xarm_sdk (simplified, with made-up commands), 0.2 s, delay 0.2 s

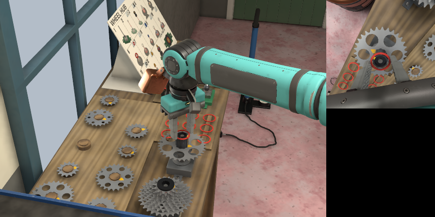R 558 -218 121, 0 0 -100, 62 78 0, 42. Base. Camera 262 747 896, 28 -77 -57, -94 -34 0
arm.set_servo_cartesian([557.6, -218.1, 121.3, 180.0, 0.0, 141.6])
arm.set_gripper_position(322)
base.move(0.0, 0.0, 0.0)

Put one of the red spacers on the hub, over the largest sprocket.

arm.set_servo_cartesian([557.8, -217.8, 93.6, 180.0, 0.0, 141.6])
arm.set_gripper_position(225)
base.move(-0.1, -0.2, 0.0)
